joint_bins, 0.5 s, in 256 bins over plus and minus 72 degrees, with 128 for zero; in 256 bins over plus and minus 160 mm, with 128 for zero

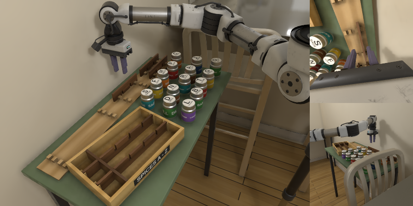R joints 39 96 -86 71 -86 96 -59, 861 -33 121, 0 -1 -100, 100 4 0, 32. Torso joints 585. Base. Camera 297 578 585, 44 -65 -62, -86 -51 -7

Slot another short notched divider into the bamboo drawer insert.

128 121 123 129 123 121 129 74 128 128 128 128
